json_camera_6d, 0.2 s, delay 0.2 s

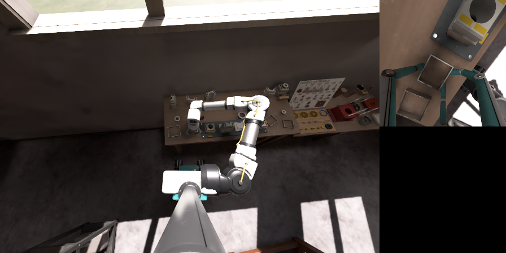R 28 42 1066, 1 36 93, 9 93 -36, 59, tips 0 -59 199, 21 14 200, -21 14 200. Base. Camera 1057, 0 -36 -93
{"arm": {"position": [0.028, 0.042, 1.066], "rotation": [0.996, -0.084, 0.026, 0.088, 0.930, -0.357], "gripper": 0.059, "thumb": [0.000, -0.059, 0.199], "index": [0.021, 0.014, 0.200], "middle": [-0.021, 0.014, 0.200]}, "base": [0.000, 0.000, 0.000]}

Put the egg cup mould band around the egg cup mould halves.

{"arm": {"position": [0.107, 0.005, 0.978], "rotation": [0.995, -0.092, 0.031, 0.097, 0.930, -0.355], "gripper": 0.044, "thumb": [0.000, -0.033, 0.197], "index": [0.015, -0.005, 0.195], "middle": [-0.016, -0.003, 0.196]}, "base": [0.000, 0.000, 0.000]}
